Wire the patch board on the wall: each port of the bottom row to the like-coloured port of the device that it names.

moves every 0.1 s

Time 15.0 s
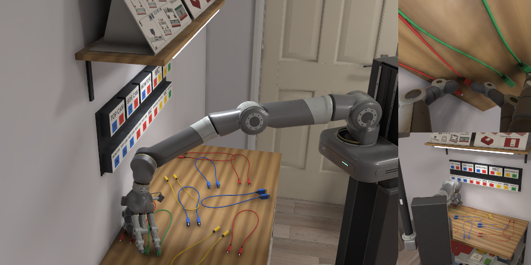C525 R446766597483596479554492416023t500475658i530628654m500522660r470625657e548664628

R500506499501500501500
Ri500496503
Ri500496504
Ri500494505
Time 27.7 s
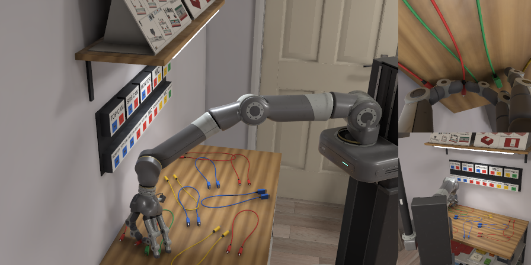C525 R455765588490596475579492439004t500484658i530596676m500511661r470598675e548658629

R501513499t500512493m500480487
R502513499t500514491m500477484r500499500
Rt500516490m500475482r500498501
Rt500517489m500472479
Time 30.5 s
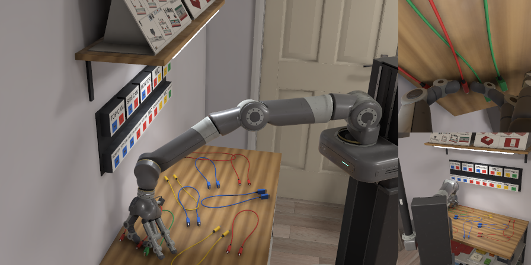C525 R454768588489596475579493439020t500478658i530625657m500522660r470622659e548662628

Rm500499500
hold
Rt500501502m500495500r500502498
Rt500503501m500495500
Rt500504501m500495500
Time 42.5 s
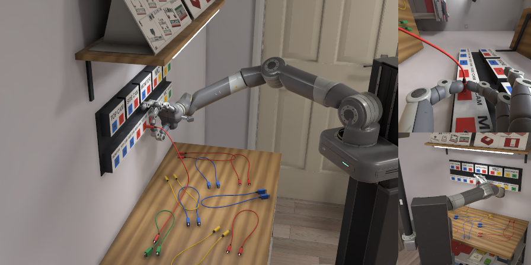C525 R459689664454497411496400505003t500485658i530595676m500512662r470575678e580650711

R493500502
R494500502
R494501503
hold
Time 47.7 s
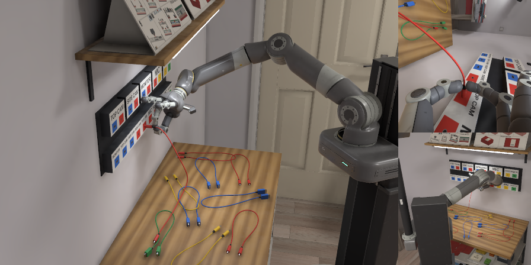C525 R462689662455539419491408461004t500484658i530621660m500511661r470625657e583624704

Rt500504499m500495499
Rt500504499m500499499
Rt500503498m500494497r500499501
Ri500502498r500497502
Ri500501499m500493497r500497503
Ri500501499r500497503
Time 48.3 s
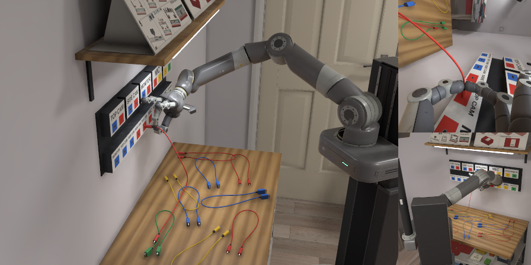C525 R462689662455539419491408461000t500487658i530620661m500509661r470622659e583624704

Ri500501499m500494497r500496503
R498500500t500503498r500498501
R496501501r500499501
R494500501r500499501
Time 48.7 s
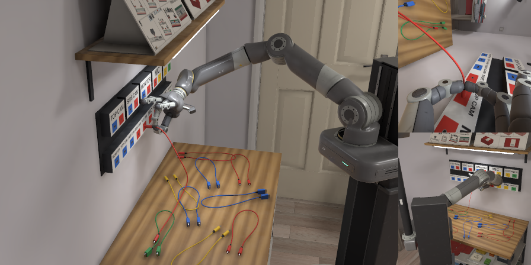C525 R462689662455539419491408461000t500486658i530618663m500508661r470620661e582624704

R493500502
R493501502t500504498m500493496r500498501
Ri500502498m500492496r500498501
R493501502t500505497m500491495r500497502
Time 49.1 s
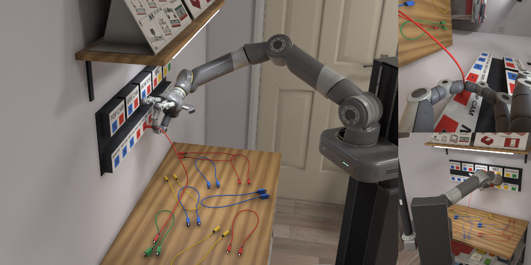C525 R461689662456539419491408461000t500486658i530617663m500509660r470618663e581625704

hold
Rt500506497i500503498m500490494r500497502
hold
R493500502t500507497i500503498m500488494r500497502
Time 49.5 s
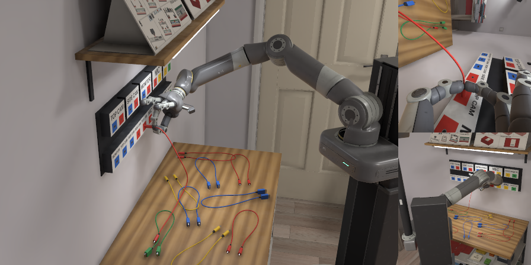C525 R461689662456539419491408461000t500486658i530616664m500509660r470615665e581625704

R492500502
R492500502500500501500t500508496i500499501m500487493r500498502
hold
Rm500485491r500497502
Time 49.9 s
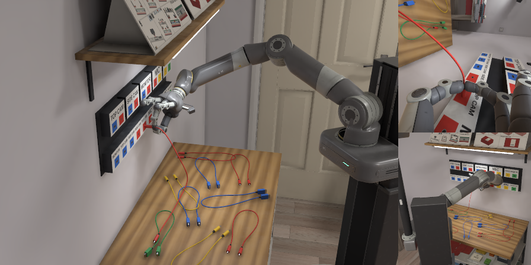C525 R461689662456538419491408461000t500486658i530617664m500509660r470613666e581625704

Rt500509495
hold
R493500502t500510495i500499501m500483490r500498502
R497500501
R500500500t500511494i500498501m500482489r500497502
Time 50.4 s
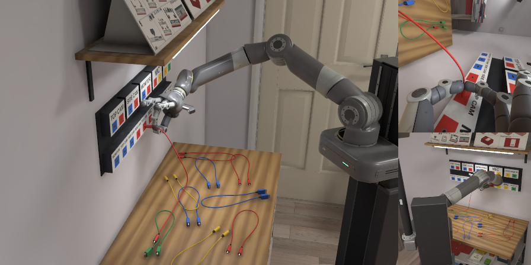C525 R461689662455538419491408461000t500486658i530616664m500508661r470611668e582625704

R501500499m500481488r500499501
Rt500512493i500499501
Ri500495503m500480487r500498501
R500500500t500513492m500479486r500500499
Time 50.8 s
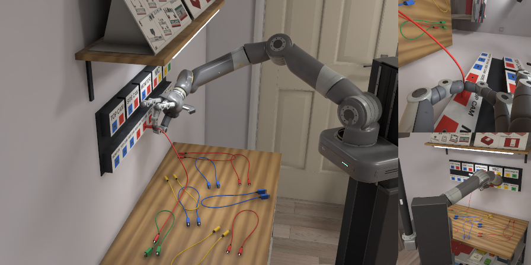C525 R461689662455538419492408461000t500486658i530612667m500508661r470609669e582625704

Rt500512493i500496502m500481487r500502499
Rt500504496i500505497m500491493r500506496
Rt500494500i500512491m500506498r500512491
Rt500489500i500513489m500514500r500512490
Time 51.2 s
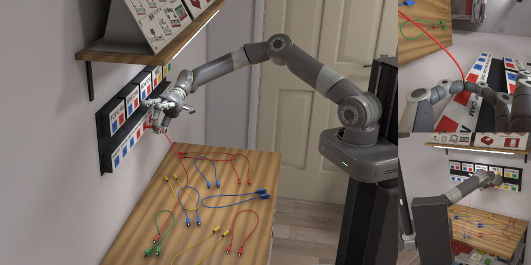C525 R461689662455538419492408461001t500485657i530618663m500510659r470614666e582625704

Rt500488500i500507494m500516500r500512489
Rt500491500i500508493m500512501r500509492
Rt500496500i500508493m500504500
Rt500499500i500505496r500505496
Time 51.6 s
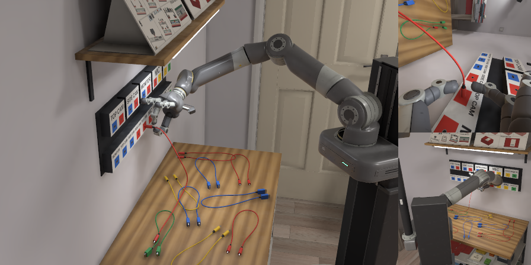C525 R461689662455538419491408461025t500475658i530623658m500523660r470622660e582625704

hold
Rr500502498
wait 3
R501499501
R502498504
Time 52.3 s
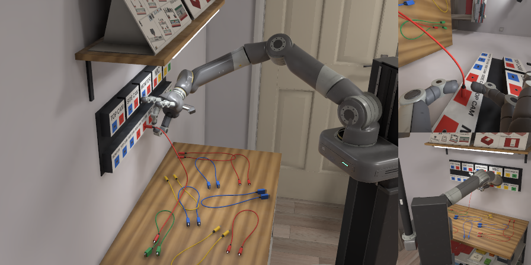C525 R461689662455538419491408461024t500475658i530625657m500523660r470624657e582624704

R503496508
R506494511
R511493512
R518494511
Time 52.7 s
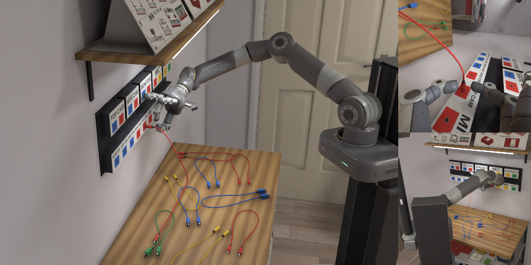C525 R464687667455538419492408461024t500475658i530625657m500523660r470624657e585623706

R527495507
R531496503
R528496500e520481503
R520498499
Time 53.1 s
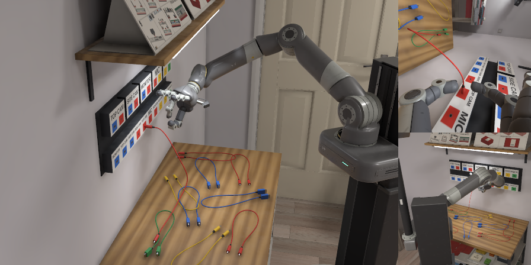C525 R476685669455538419492408461024t500475658i530625657m500523660r470624657e595615709

R511499500
R505500500
R502500500
hold
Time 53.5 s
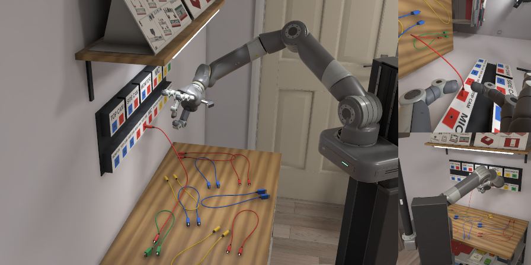C525 R479685669455538419492408461024t500475658i530625657m500523660r470624657e597613709

hold
R503502497502499500500
R507506491505498501500
R515513479511495504500
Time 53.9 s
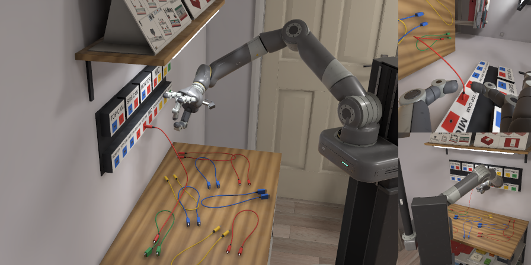C525 R482687666456542420494410456024t500475658i530625657m500523660r470625657e597612708

R524520468516492506500
R530526460520490507500
R533529455523487507500
R533530454523485507500
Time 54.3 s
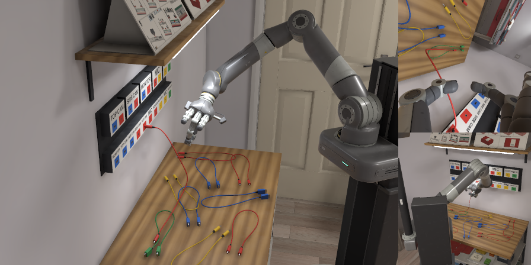C525 R495699648464561430513429431024t500475658i530625657m500522660r470625657e601601702

R530530455523484506500
R523530456522483505500
R514530457521483504500
R501531460521482503500e468496461
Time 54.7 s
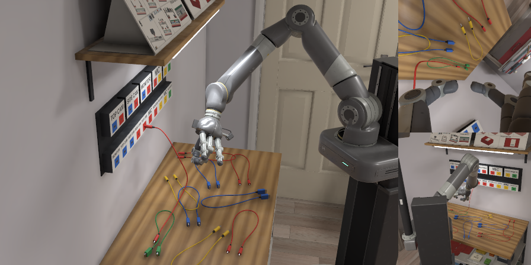C525 R504714629474579445538455419024t500475658i530625657m500522660r470625657e595594689

R489530463521481502500e461506462
R476530466520480501500e455518463
R467530468518480500500e452528464
R460530470517480500500e451539466
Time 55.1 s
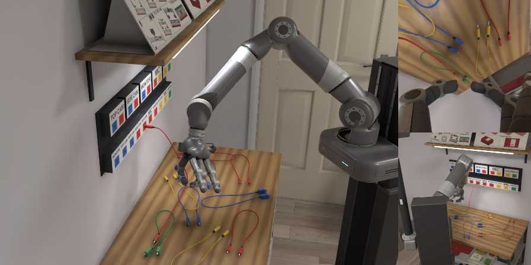C525 R493727615487592463563479426024t500475658i530625657m500522660r470625657e576602674

R456529473517481499500e453544461
R458528476515482498500e458545455
R462526478513484498500e465545453
R466525481511485498500
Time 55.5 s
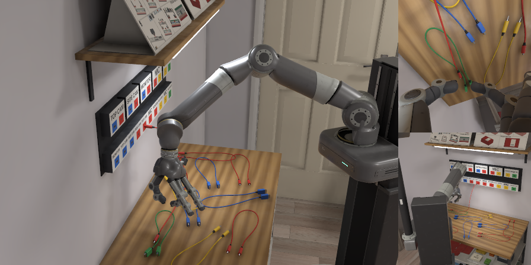C525 R477738606497598479580490440024t500475658i530625657m500522660r470625657e557622656

R471527484509487498500
R477529487508490498500
R486528492505494499500
R493523496502497500500
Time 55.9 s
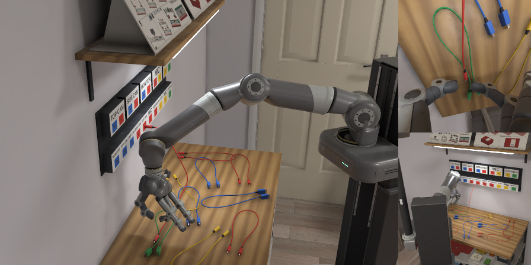C525 R467752600503599491588493453024t500475658i530625657m500522660r470625657e550642639

R498514500
R500507501
R500503501
hold
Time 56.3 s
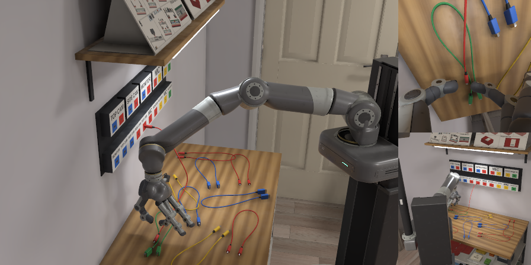C525 R466755600503600491588493454024t500475658i530625657m500522660r470625657e549646638

hold
R500499500
hold
hold
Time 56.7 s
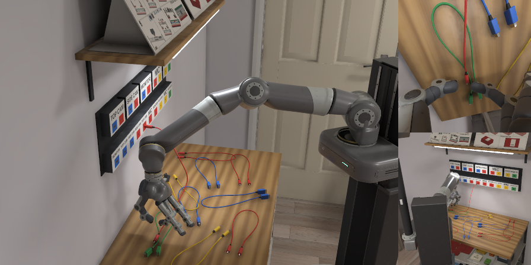C525 R466755600503600491588493454024t500475658i530625657m500522660r470625657e549645638

R500502499
R500505497
R501511494
R501516492
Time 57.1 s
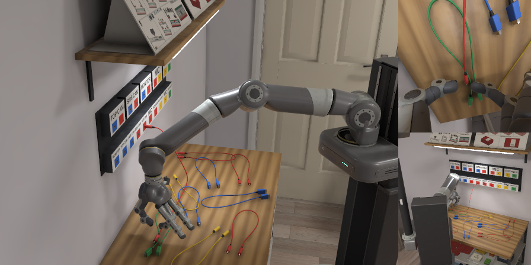C525 R467758598503600490588493454024t500475658i530625657m500522660r470625657e549647637

R501519492500499500500
R500519494
R499517498
R498513500
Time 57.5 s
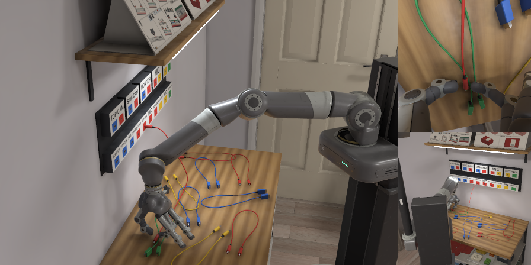C525 R466766596503600491589493454024t500475658i530625657m500522660r470625657e548654635

R493507503
R488502505
R487500507
R489499507
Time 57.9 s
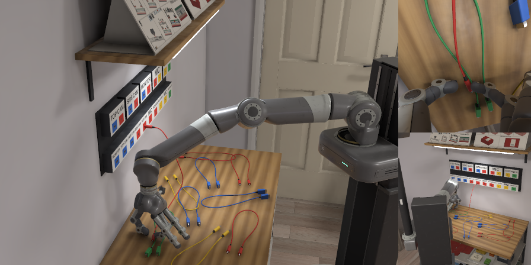C525 R462767599503599490589493454024t500475658i530625657m500522660r470625657e548662632

R494493505
R500489503
R502489501
R502494500
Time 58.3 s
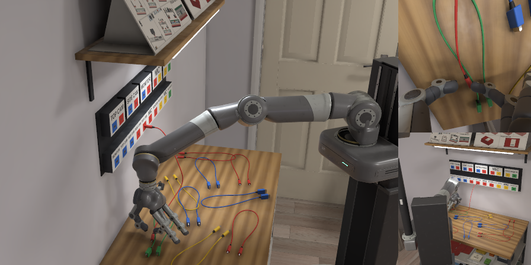C525 R461763600503600490589493454024t500475658i530625657m500522660r470625657e548660633

R500497500
hold
hold
hold
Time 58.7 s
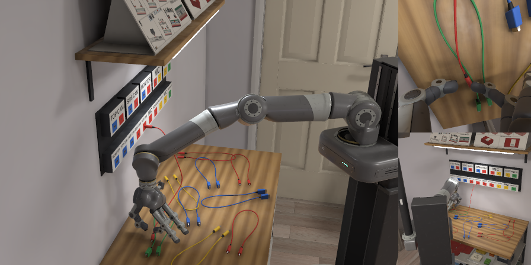C525 R461762600503600491589493454024t500475658i530625657m500522660r470625657e548659633

R501500500500499500500
R501499500499497501500
R500499500498493501500
R501501499497491501500
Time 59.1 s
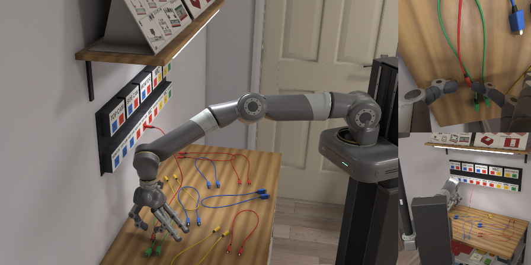C525 R462762600503599489591493459024t500475658i530625657m500522660r470625657e548658634

R501506498498492501500
R500510499499495501500
R500513500
R501513500
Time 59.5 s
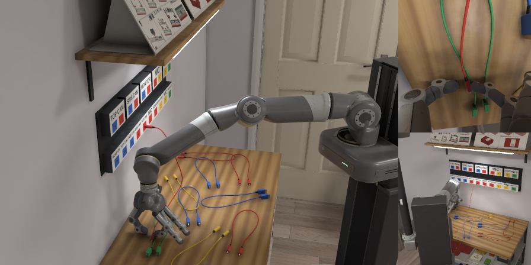C525 R462767600503599487594493467024t500475658i530625657m500522660r470625657e548661635

R500509500
R500504500
R500502500
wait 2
Rt500504501m500496501
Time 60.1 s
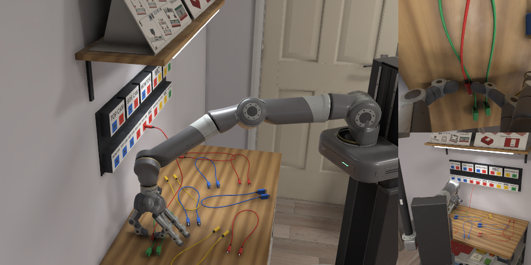C525 R462768599502599487594494467024t500475657i530625657m500523660r470625657e548663634

hold
R500503500t500504500m500495500
Rt500504500m500495500
Rm500499500
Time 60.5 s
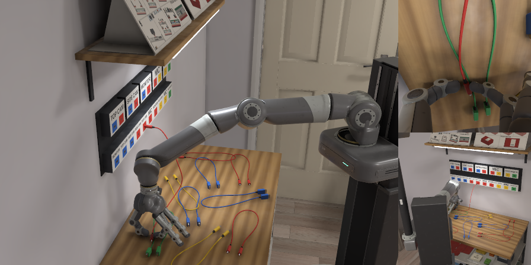C525 R462768599502599487594494467017t500479658i530625657m500519660r470625657e548663634

Rt500503500m500501500
Rt500503500
Rt500503500
Rt500503500m500501501
Rt500503500
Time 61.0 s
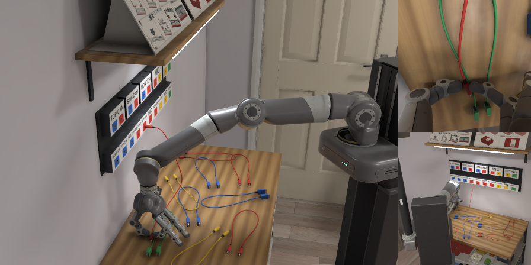C525 R461768599502599487594494467013t500483658i530625657m500520659r470625657e548663634

Rt500503500
Rt500503500
Rt500503500
Rt500503500
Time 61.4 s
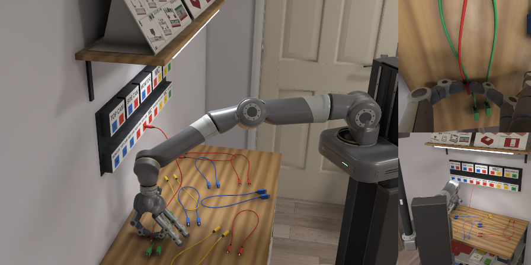C525 R461768599502599487594494467010t500486657i530625657m500519659r470625657e548663634

hold
Rt500501499i500499501m500496499
Ri500496503m500495499r500496503
Rt500502498i500495504m500494498r500494505
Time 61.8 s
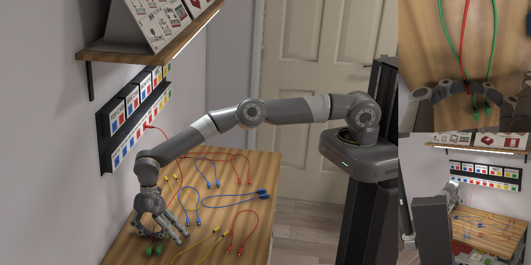C525 R462769599502599487594494467008t500487657i530624658m500519659r470624658e548663634

Ri500494505m500494498r500493505
Ri500494505m500494498r500494505
Rt500501500m500497500
Ri500498502r500499501
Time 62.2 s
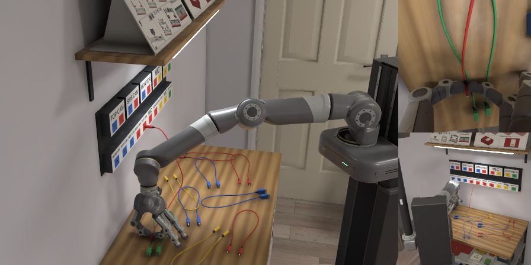C525 R462769599502599487594494467006t500488656i530618663m500517658r470617663e548663634

hold
Ri500501499m500497499r500501499
R501500500i500501499
R501497500i500502498
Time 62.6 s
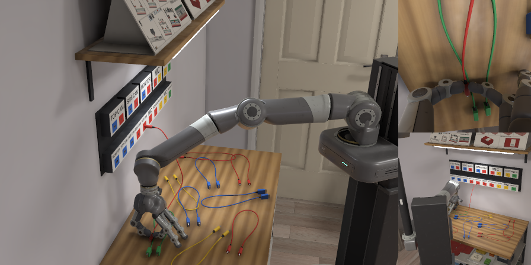C525 R462768599502599487594494467006t500487657i530617664m500517659r470617663e548663634

R500493501i500500499
R500485501t500502499i500499501m500497499
R500478500i500498502m500496499r500499501
R500475500t500503499i500497502r500498502
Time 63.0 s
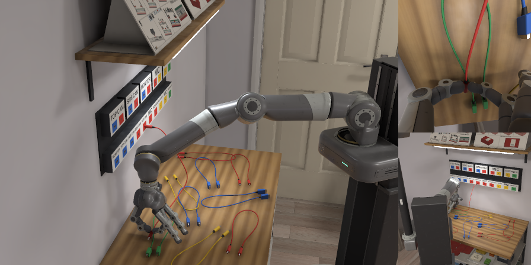C525 R462763599502599487594494467005t500488657i530617663m500516659r470617663e548657636

R500477500m500495498r500497503
R500485500t500504498i500498501m500494497r500496503
R500492500t500505498i500498501m500493497r500498501
Rt500505497i500498502m500492496r500500499
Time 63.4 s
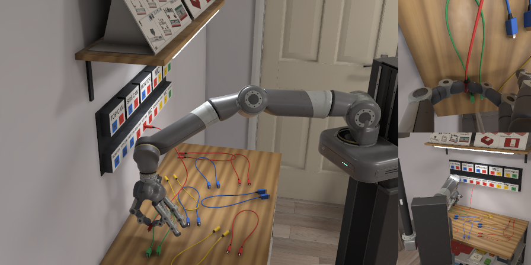C525 R462756599502599487594494467005t500488657i530614665m500516659r470613666e548652636

Rt500506497i500497502m500491496r500499501
Rm500490495r500497502
Rt500507496i500498501m500489495
Ri500499501m500488494r500498501
